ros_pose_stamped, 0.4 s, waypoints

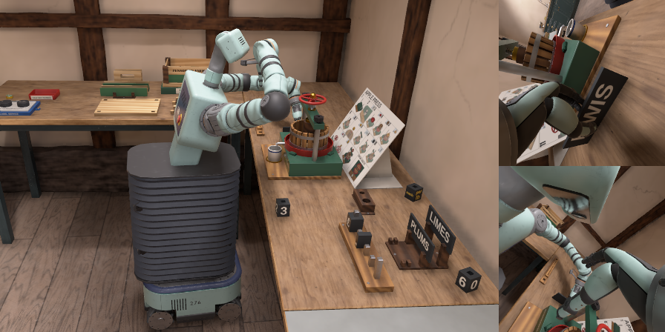R 292 -61 1146, 8 31 -95, 22 92 32, 81, tips 12 -10 103, 17 88 105, 3 90 106. L 534 122 830, 33 -4 -94, 19 98 2, 34, tips 12 -17 104, 18 -62 105, 3 -63 105. Base. Camera -126 -1790 1689, 19 86 -47, 98 -20 3
right_pose: {position: {x: 0.2918, y: -0.0613, z: 1.1457}, orientation: {x: 0.117, y: 0.980, z: 0.162, w: 0.022}}
right_gripper: {position: 0.0806}
right_thumb: {thumb_x: 0.0124, thumb_y: -0.0105, thumb_z: 0.1032}
right_index: {index_x: 0.0175, index_y: 0.0880, index_z: 0.1046}
right_middle: {middle_x: 0.0032, middle_y: 0.0895, middle_z: 0.1055}
left_pose: {position: {x: 0.5341, y: 0.1225, z: 0.8305}, orientation: {x: 0.098, y: 0.981, z: -0.005, w: 0.168}}
left_gripper: {position: 0.0335}
left_thumb: {thumb_x: 0.0120, thumb_y: -0.0165, thumb_z: 0.1041}
left_index: {index_x: 0.0178, index_y: -0.0623, index_z: 0.1053}
left_middle: {middle_x: 0.0029, middle_y: -0.0630, middle_z: 0.1055}
base: {forward: 0.0000, left: 0.0000, turn_left: 0.000}

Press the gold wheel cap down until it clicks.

right_pose: {position: {x: 0.2919, y: -0.0606, z: 1.1457}, orientation: {x: 0.117, y: 0.980, z: 0.160, w: 0.022}}
right_thumb: {thumb_x: 0.0125, thumb_y: -0.0100, thumb_z: 0.1035}
right_index: {index_x: 0.0176, index_y: 0.0893, index_z: 0.1041}
right_middle: {middle_x: 0.0033, middle_y: 0.0891, middle_z: 0.1052}
left_pose: {position: {x: 0.5341, y: 0.1225, z: 0.8805}, orientation: {x: 0.100, y: 0.982, z: -0.005, w: 0.162}}
left_gripper: {position: 0.0340}
left_thumb: {thumb_x: 0.0122, thumb_y: -0.0154, thumb_z: 0.1041}
left_index: {index_x: 0.0179, index_y: -0.0618, index_z: 0.1053}
left_middle: {middle_x: 0.0029, middle_y: -0.0630, middle_z: 0.1054}
base: {forward: -0.0002, left: 0.0001, turn_left: 0.002}
